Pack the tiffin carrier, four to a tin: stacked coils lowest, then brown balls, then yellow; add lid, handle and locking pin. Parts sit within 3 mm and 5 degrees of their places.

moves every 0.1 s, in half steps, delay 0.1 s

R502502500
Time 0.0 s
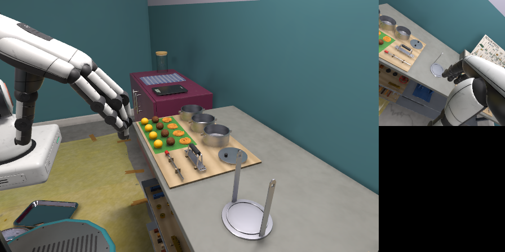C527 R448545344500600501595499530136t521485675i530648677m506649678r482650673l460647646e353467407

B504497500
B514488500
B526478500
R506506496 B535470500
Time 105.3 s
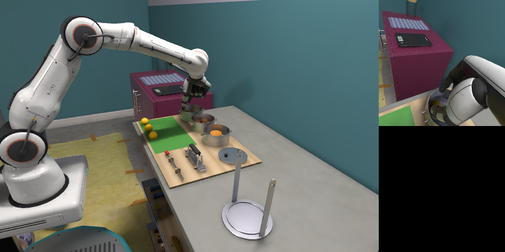C527 R496598523472594518538494592023t521535677i521598678m509562602r486557591l470556582e422513425

R404504468482512471500
R400508466480512469500
R408508468482510471500
R419510473483508475500
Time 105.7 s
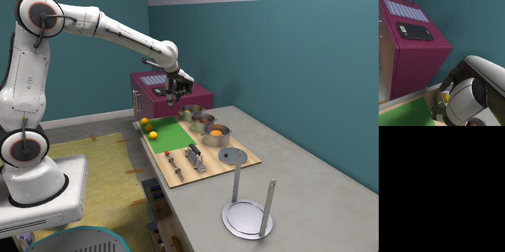C527 R479597516492599508546496589026t521534677i522599678m509562605r486557593l469556584e399500415

R427510478485508479500
R435508480487508481500
R441508482487506483500
R445510483489506483500
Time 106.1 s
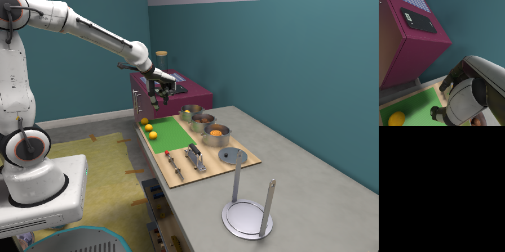C527 R464598510509600499552496585026t521534677i522599678m509562605r486557593l469556584e385496406

R445510483489506483500
R445512483489506485500
R445514485487506485500
R445518485487508483500
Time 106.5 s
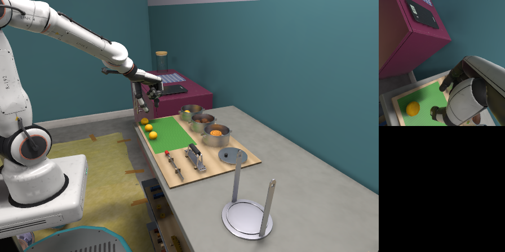C527 R453600505521597491556496583026t521534677i522599678m509562605r486557593l469556584e379495399

R459526487491506487500
R478534493496502494500
R492528496
R498512498498500500500
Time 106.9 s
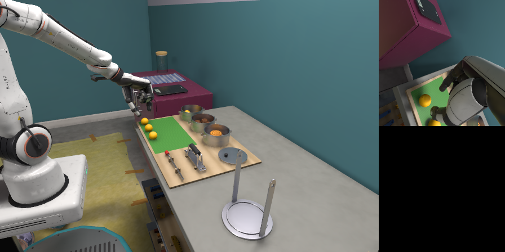C527 R446604502530594484558495581026t521534677i522599678m509562605r486557593l469556584e378495397

hold
hold
R498516500500500502500
R498528502
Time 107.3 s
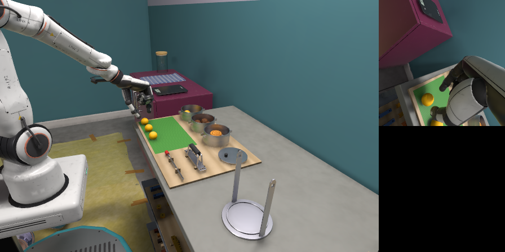C527 R445606502530594484558495581026t521534677i522599678m509562605r486557593l469556584e378495398

R500532500498500502500
R500530500
R500526500
R498520500
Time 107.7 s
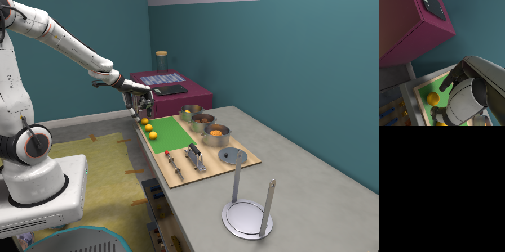C527 R445611502529594483559497581026t521534677i522599678m509562605r486557593l469556584e380496402

R498512500
hold
hold
Rt500504500i500498500
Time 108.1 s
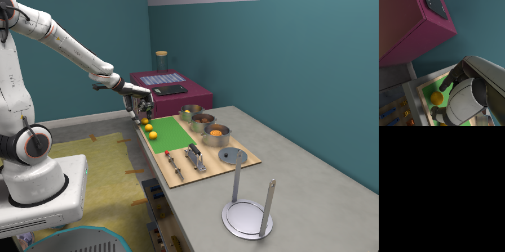C527 R445614502529594483559497581026t521534677i522599678m509562605r486557593l469556584e380496404

Rt500506500i500495500
hold
Rt500505500i500495500
Rt500504500i500495500
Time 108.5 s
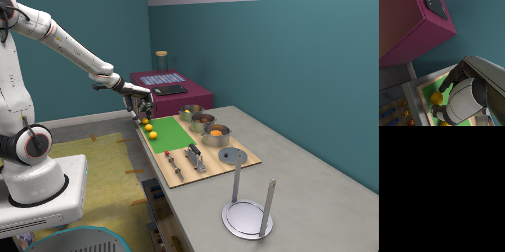C527 R445614502529594483559497581018t521539677i522595678m509562605r486557593l469556584e380496403

Rt500504500i500495500
Rt500504500i500495500
Rt500501500i500498500
Rt500504499i500495499m500500498r500500499l501500499
Rt500506498i500494498m500500495r500500496l501501496
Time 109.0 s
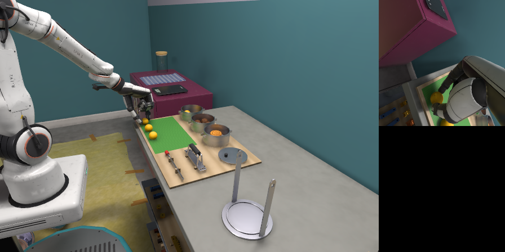C527 R445614502529594483559497581013t521543677i522591679m509562605r486557593l469556584e380496403

Rt501508498i501492498
Rt500507498m500500495r500500496l501501496
Rm500500496r500500496l501501497
Rm500500496r500501496l500501497
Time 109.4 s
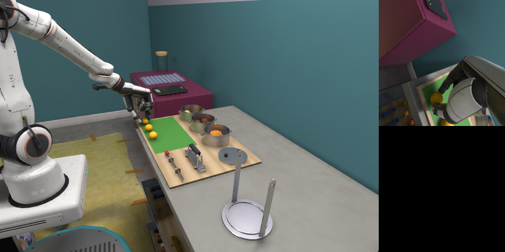C527 R445614502529594483559497581011t521544676i522590678m509562599r486557589l470557580e380496403

Rm500500496r500501496l500501497
R500498498m500500496r500501496l500501497
R500484498
R500466500m500501497r499502498l500500498
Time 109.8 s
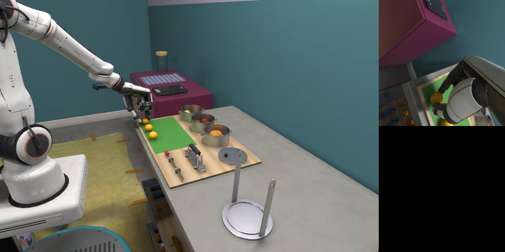C527 R445613502529594483559497581011t521544676i522590678m509562594r486558583l469559575e380496403

R502444500
R508432500
R534438508500496502500
R561454516498492502500
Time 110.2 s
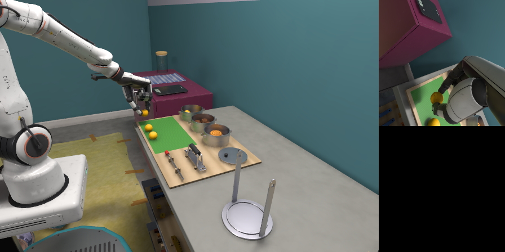C527 R446601503529594483558496581012t521544676i522590678m509563591r485560582l469558574e378495397

R583480519498490500500
R593498522500490500500
R597508522502488500500
R601506522502488498500
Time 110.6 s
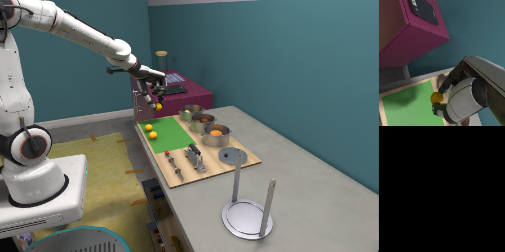C527 R464597508529595484552498586012t521544676i522590678m509563591r485560582l469558574e382496404

R599506520502488496500
R599506522502488496500
R597506522502490498500
R597506522502490498500
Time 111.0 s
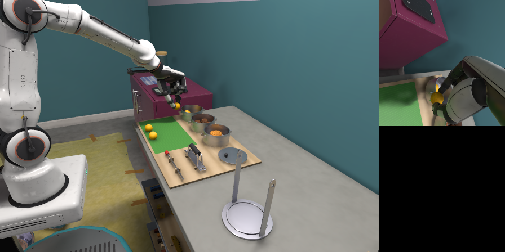C527 R486598513530594487544498590012t521544676i522590678m509563591r485560582l469558574e392498414

R595508520504488496500
R583506517504490496500
R561504514502494498500
R537504510502496498500
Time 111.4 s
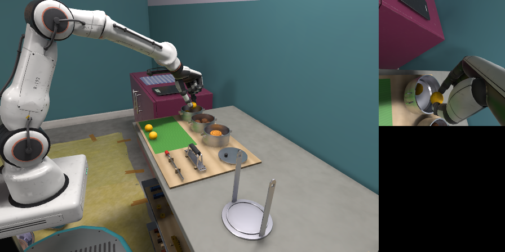C527 R505599518531594490537497593012t521544676i522590678m509563591r485560582l469558574e405504423

R518504503
hold
hold
R498500500
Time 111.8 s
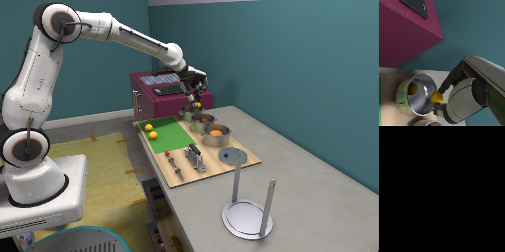C527 R508599519532594491536496593012t521544676i522590678m509563591r485560582l469558574e409506425

R498504500
R498518500
R498532500
R498540500500498498500
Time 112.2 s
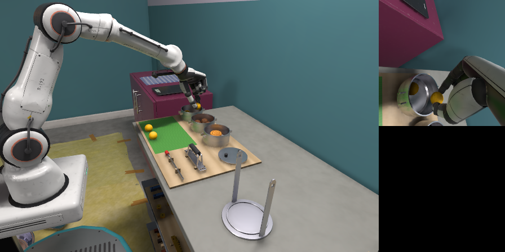C527 R508602519532594491536496593012t521544676i522590678m509563591r485560582l469558574e409506425

R498540500
R498534498
R500524498t501505499i501495499r500500499
R500512500t500502500i500498500
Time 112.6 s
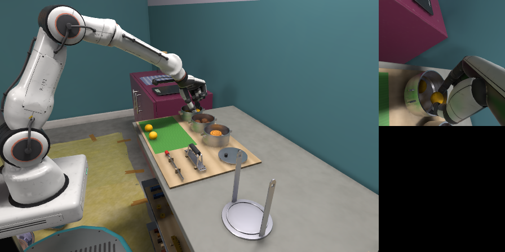C527 R508609519533594492535496594012t521544676i522590678m509563591r485560582l469558574e411507427

Rt500499500i500501500r500500501
Rt500499500i500501500r500500501
R498500498
Rm500500502r500500501l500500501
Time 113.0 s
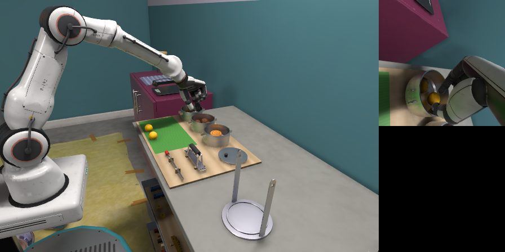C527 R508610519533594492535496594013t521543676i522591678m509563591r486560582l469558574e411508427

Rt500499500m500500503r500499502l500499502
R498498498m500499502
R498482500r500500501
R498462500t500497500i500502500
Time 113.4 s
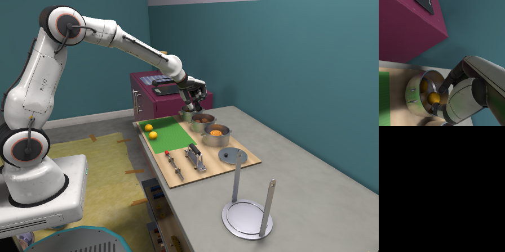C527 R508610519533594492535496594013t522543676i522592679m509563594r486559584l469557576e411508427

R496438496t500492500i500507500m500500503r500500503l501500502
R489428489500504500500i499507499m499499507r500499506l500500504
R468450468500516500500m499499507r500498507l500501504
R445484445500526502500t500498500i499502500m500500507l500500502
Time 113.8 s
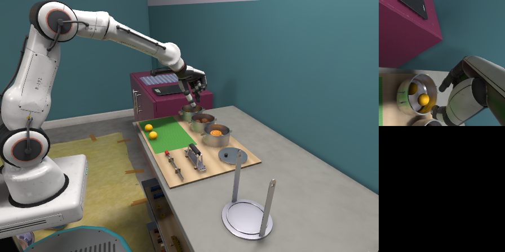C527 R507596517533594491537495593023t521535676i522598678m509562599r486558589l469557579e407505424

R434504432498530500500m500500503r500500503l501500502
R432508430498532500500m500500503r500500502l501500502
R430510430498534500500m500500502l500500502
R428510425498534502500l500499502
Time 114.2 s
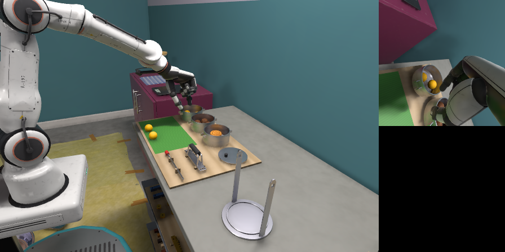C527 R493597502530594485557495582025t521534676i521600678m509561604r486557593l469558582e394499414

R427510423496534502500
R427510423496536502500l501499501
R427512423496536502500l501499501
R427512421496536502500
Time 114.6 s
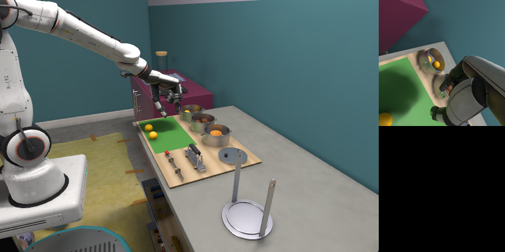C527 R477598486525594478576495564025t521534676i521600678m509561605r486557594l469556584e382496402

R428516425496534502500
R434520430496532502500
R451526449496524504500
R474534472496514504500
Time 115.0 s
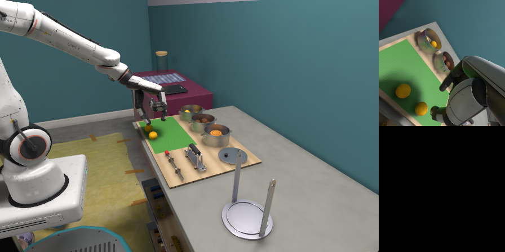C527 R463601470519594473589495545025t521534676i521600678m509561605r486557594l470556584e374496390

R491530489
R498516498
R498506500
hold
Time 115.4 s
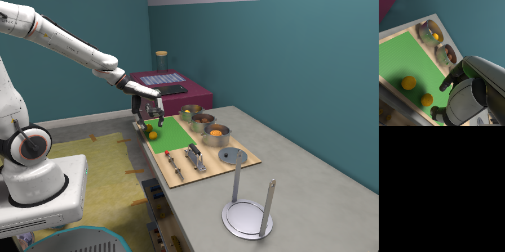C527 R460605468517594470591496541025t521534676i521600678m509561605r486557594l470556584e374496391

hold
R500510500
R500522500
R500530500
R498532498
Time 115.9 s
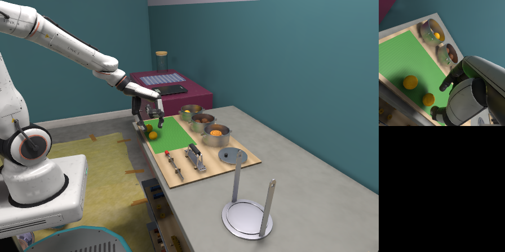C527 R460607468517594470591497541025t521534676i521600678m509561605r486557594l470556584e375496392

R498530498
R500524500
R500516500
R498508500502500500500
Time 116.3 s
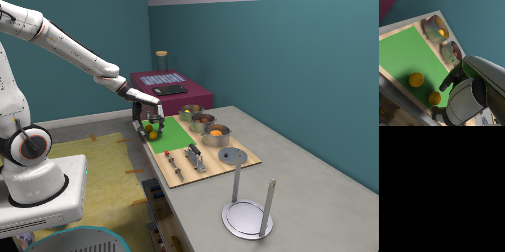C527 R460613468517594470591497541025t521534676i521600678m509561605r486557594l470556584e377495395

hold
Ri500498500
Rt500504500i500494500
Ri500494500
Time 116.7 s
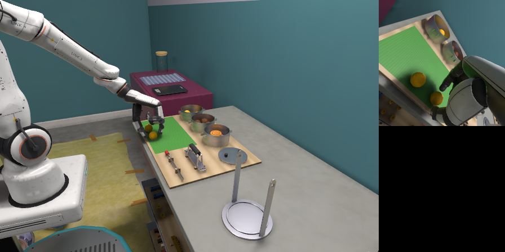C527 R460614468517594471591497541025t521534676i521600678m509561605r486557594l470556584e377495395

Rt500504500i500494499
Rt500504500i500494499
Ri500495500
Rt500503500
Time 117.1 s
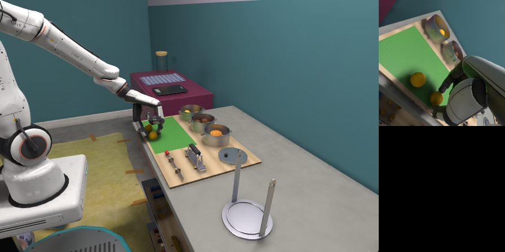C527 R460614468517594471591497541017t521539676i522593678m509561605r486557594l470556584e377495395

Rt500504500i500496500
Rt500504500i500500499
Rt500502499i500496499
Rt500505498i501493498m500500496r500501496l500500497
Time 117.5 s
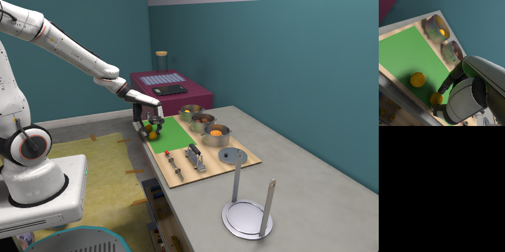C527 R460614468517594471591497541013t521542677i522590678m509561605r486557594l470556584e377495395

Rr500500496l501501496
Rm500500495r500500496
Rt501506499m500500495r500500496l501501497
Rr500500496l500501497
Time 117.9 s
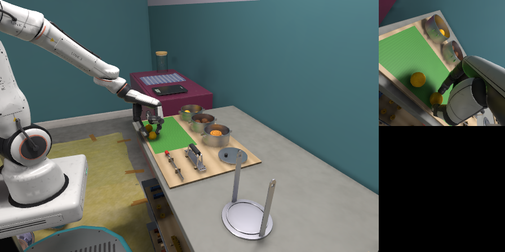C527 R460614468517594471591497541012t521541676i522588678m509562601r486557590l470557581e377495395

Rm500500496r500501496l500501497
R500490500m500500496r500501496l500501497
R500474500
R500452500m500501497r499501497l500501497
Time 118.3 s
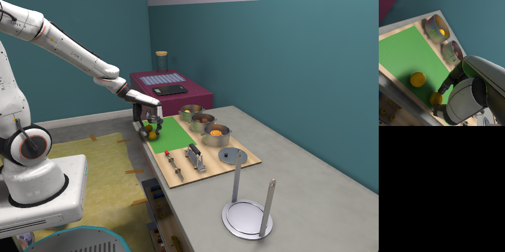C527 R460613468517594471591497541012t521542676i522588678m510562595r486558585l469558577e377495395

R502436502500502500500
R515432517500508500500m500501498r500502498
R532446538500518502500
R549470557498526502500
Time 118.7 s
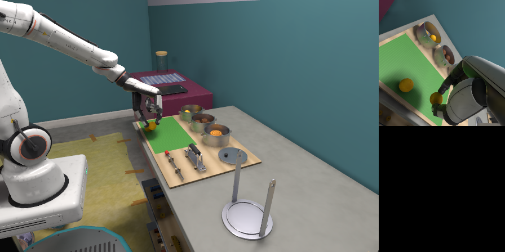C527 R461600469516594471592496539012t521542676i522588678m510563592r486559582l469559574e374496390

R558492568498532500500
R564506574498534500500
R564508574498534498500
R564508574500534498500
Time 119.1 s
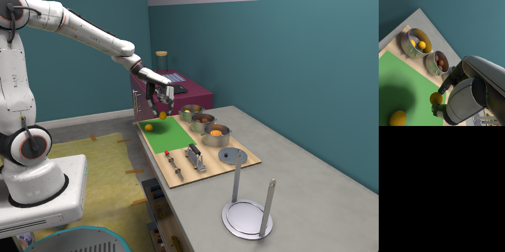C527 R473597483508594467599498517013t521542676i522588678m510563592r486560581l469559574e386497411

R562506572500534498500
R562506570500532498500
R560506568500530498500
R554506563500528498500
